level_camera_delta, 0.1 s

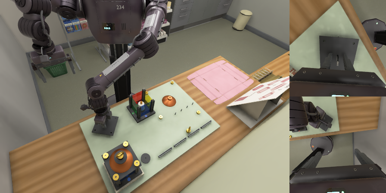R -350 475 484, 0 100 0, -86 0 -51, 110. L -181 771 414, 0 100 0, 14 0 99, 36. Base. Camera 818, 4 78 62, 100 -6 0

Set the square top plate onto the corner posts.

R500500500 L500500500500500500464 B500500500
